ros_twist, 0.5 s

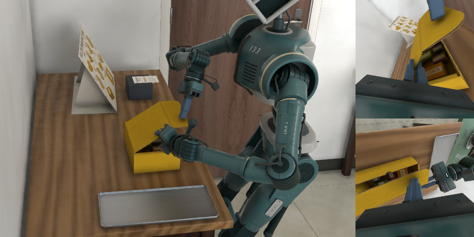R 351 47 179, 31 43 -85, -23 90 37, 0. L 438 97 132, 35 -91 -23, -57 -1 -82, 6. Base. Camera 639 1604 976, -15 -88 -46, -99 15 4

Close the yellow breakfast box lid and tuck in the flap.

right_twist: {linear: {x: 0.031, y: 0.002, z: -0.106}, angular: {x: 0.00, y: 0.00, z: 0.00}}
right_gripper: {position: 0.000}
left_twist: {linear: {x: -0.011, y: -0.002, z: -0.021}, angular: {x: 0.02, y: -0.22, z: -0.01}}
left_gripper: {position: 0.000}
cmd_vel: {linear: {x: 0.000, y: 0.000}, angular: {z: 0.000}}
